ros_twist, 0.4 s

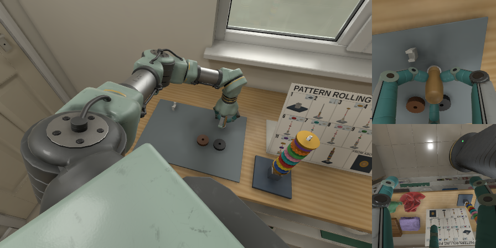R 385 -400 465, 0 0 -100, 0 100 0, 142, tips 0 -82 147, 71 41 147, -71 41 147. L 540 321 41, 0 0 -100, 80 -59 0, 23, tips 0 20 132, 17 -10 132, -17 -9 132. Base. Head 48 52. Camera 76 55 693, 40 45 -79, 74 -67 0

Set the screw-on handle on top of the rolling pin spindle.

right_twist: {linear: {x: 0.000, y: 0.000, z: 0.000}, angular: {x: 0.00, y: 0.00, z: 0.00}}
right_gripper: {position: 0.142}
right_thumb: {thumb_x: 0.000, thumb_y: 0.000, thumb_z: 0.000}
right_index: {index_x: 0.000, index_y: 0.000, index_z: 0.000}
right_middle: {middle_x: 0.000, middle_y: 0.000, middle_z: 0.000}
left_twist: {linear: {x: -0.002, y: -0.031, z: 0.112}, angular: {x: 0.00, y: 0.00, z: 0.17}}
left_gripper: {position: 0.009}
left_thumb: {thumb_x: 0.000, thumb_y: 0.000, thumb_z: 0.000}
left_index: {index_x: 0.000, index_y: 0.000, index_z: 0.000}
left_middle: {middle_x: 0.000, middle_y: 0.000, middle_z: 0.000}
cmd_vel: {linear: {x: 0.000, y: 0.000}, angular: {z: 0.000}}
head: {pan: 0.00, tilt: 0.00}
